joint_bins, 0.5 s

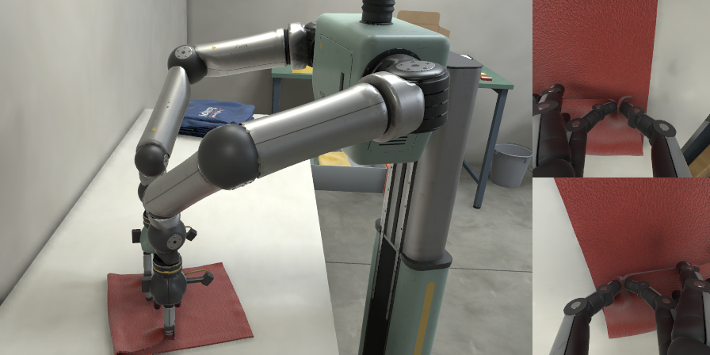R joints 82 15 -124 82 -53 -3 71, 511 -102 827, 0 0 -100, 5 100 0, 2, tips 0 -9 143, 23 83 143, 0 11 145, -23 83 143. L joints 82 17 -124 86 -54 -6 67, 500 104 830, 1 0 -100, 3 100 0, 2, tips 0 7 144, 23 -84 142, 0 -13 146, -23 -83 143. Torso joints 859. Base. Camera 548 1070 1625, -23 -88 -41, -97 23 5

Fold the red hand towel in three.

128 131 127 128 129 128 125 80 128 115 130 128 137 121 128 143 131 128 135 123 128 132 127 130 129 127 126 81 128 142 130 128 122 123 128 112 131 128 119 121 128 128 128 128
